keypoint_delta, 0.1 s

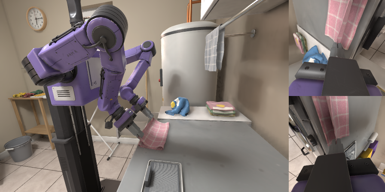R -40 321 534, 66 73 -17, 71 -68 -16, 2. L 19 319 736, 66 73 -14, -71 68 17, 2. Base. Camera 1222, -2 25 97, 100 6 0

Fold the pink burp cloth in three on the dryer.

R483526504522480496523469496 L483524505520482494522471493 B500500500
